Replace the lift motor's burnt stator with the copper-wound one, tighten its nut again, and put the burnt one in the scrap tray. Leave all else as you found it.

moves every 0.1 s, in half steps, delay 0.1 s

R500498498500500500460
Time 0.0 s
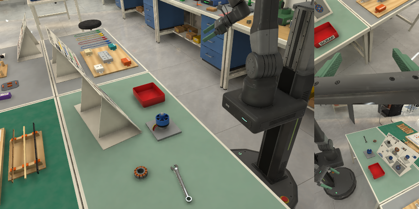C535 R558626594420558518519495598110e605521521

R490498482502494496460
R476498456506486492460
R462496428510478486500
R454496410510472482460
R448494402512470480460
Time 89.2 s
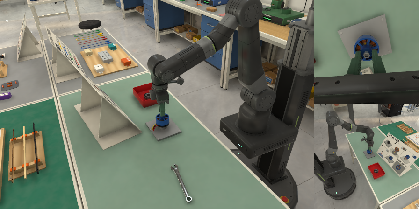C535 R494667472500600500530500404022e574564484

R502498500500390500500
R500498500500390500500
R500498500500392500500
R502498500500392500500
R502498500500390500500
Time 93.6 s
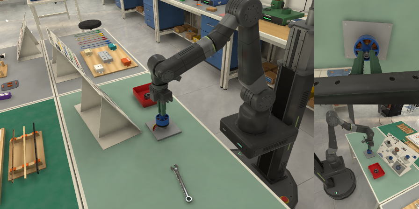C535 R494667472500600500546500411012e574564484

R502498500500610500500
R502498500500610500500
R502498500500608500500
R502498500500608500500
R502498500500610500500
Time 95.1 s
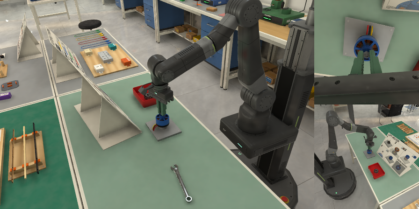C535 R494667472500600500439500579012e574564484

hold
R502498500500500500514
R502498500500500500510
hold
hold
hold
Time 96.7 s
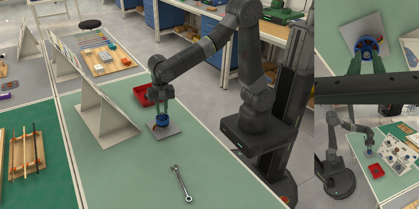C535 R494667472500600500404500474022e575564484

R502498502500392500500
R502498500500390500500
R502500500500390500500
R500500500500390500500
R500500500500392500500
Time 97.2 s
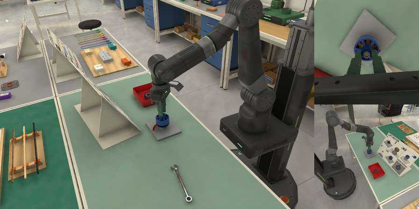C535 R494667472500600500471500404022e575564484

R502498500500392500500
R502498500500390500500
R502498500500390500500
R502500500500390500500
R502500502500390500500
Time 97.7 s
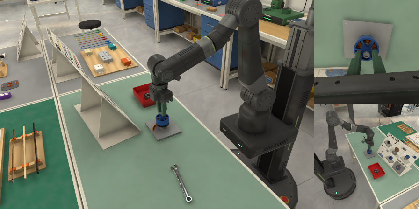C535 R494667472500600500565499424022e574564484

R502500502500392500500
R502498500500392502500
R502498500500390502500
R502498500500390500500
R500498500500392500500
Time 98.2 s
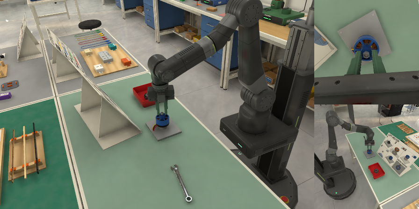C535 R494667472500600500599500514022e575564484

R500498500500392500500
R502500502500390500500
R502500500500398500500
R502500500500436502500
R502498500500476502500
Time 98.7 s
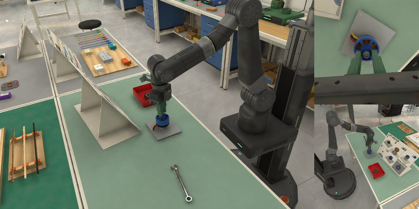C535 R494667472500600500546500589022e574565484

R502498502500496500500
hold
R500500500500500500478
hold
R502498500
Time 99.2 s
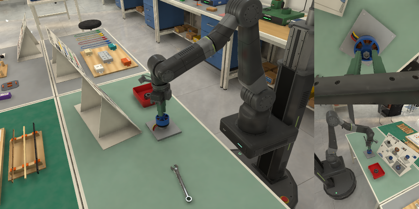C535 R494667472500600500542500591022e574564484

hold
hold
hold
R502498500500508500500
R502498500500546500500
R502498500500586500500
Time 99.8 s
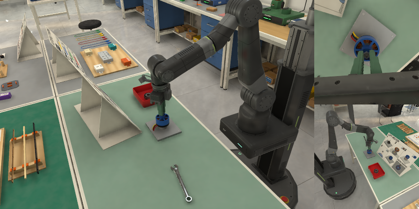C535 R494667472500600500547500588012e574564484

R502498500500604500500
R502498500500608500500
R502498500500610500500
R502498500500610500500
R502498500500608500500
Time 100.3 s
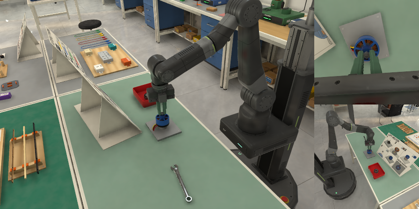C535 R494667472500600500599500511012e574564484

R502498500500608500500
R502498500500610500500
R502498500500610500500
R500498500500610500500
R500498500500610500500
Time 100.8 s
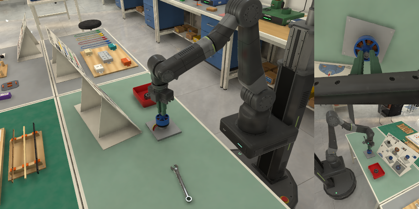C535 R494667472500600500563500422012e574564484

R500498500500608502500
R500498500500608502500
R500498500500610500500
R500498500500610500500
R500498500500610500500
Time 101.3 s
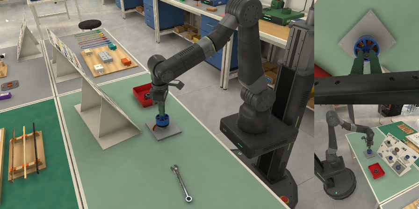C535 R494667472501600500468500405012e574565484

R500498502500608502500
R500498502500608502500
R500498502500610500500
R500498502500610500500
R500498502500610500500
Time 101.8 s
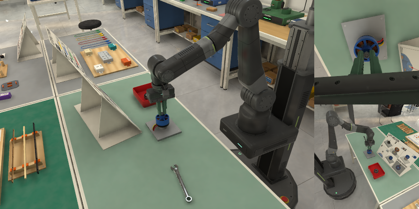C535 R494667472500600500403500477012e574565484

R502498502502610500500
R502498502502608500500
R502498502500608500500
R502498502500602502500
R502498502500566500500
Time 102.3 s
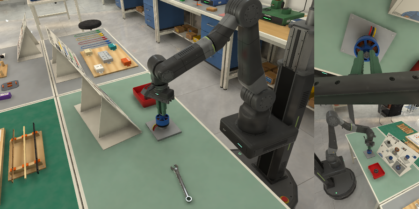C535 R494667472500600500428500569012e574565484

hold
hold
R502498502502500500500
hold
hold
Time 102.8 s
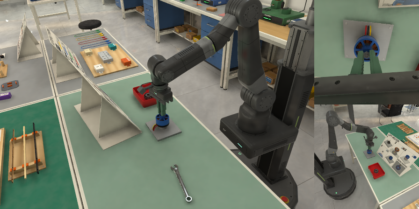C535 R494667472500600500443500582012e574564484

R502498502500500500514
R502498502500500500510
hold
hold
hold
hold
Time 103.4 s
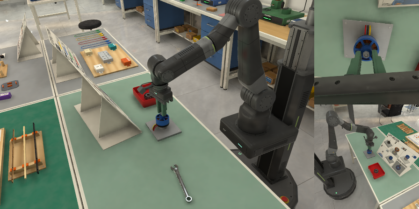C535 R494667472500600500443500582022e574564484

R502498500500492500500
R502498500500454500500
R502500500500414502500
R502500500500396502500
R502498500500392500500
R500498500500390500500
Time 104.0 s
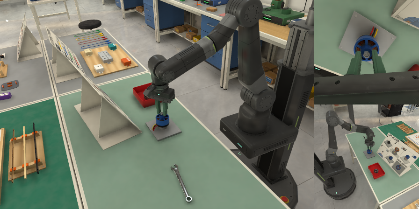C535 R494667472499600500410499543022e575564484

R500498500500390500500
R502500500500390500500
R502500500500392500500
R502498500500392500500
R502498502500390500500
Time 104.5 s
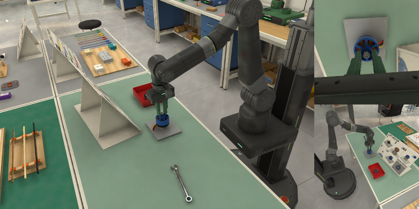C535 R494667472500600500416500446022e574564484

R502498502500390500500
R502500500500390500500
R500498500500392500500
R500498500500392500500
R502498500500390500500
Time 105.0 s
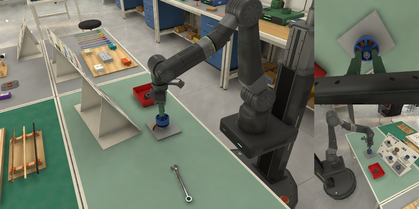C535 R494667472500600500500500400022e574564484

R502500500500390500500
R502500500500390500500
R502500502500390500500
R502498500500392502500
R502498500500392502500
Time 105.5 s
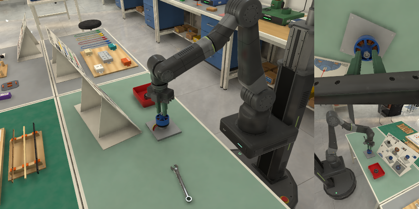C535 R494667472501600500585499447022e574565484

R502498500500390500500
R502500502500390500500
R500500500500392500500
R502498500500392500500
R502498500500390502500
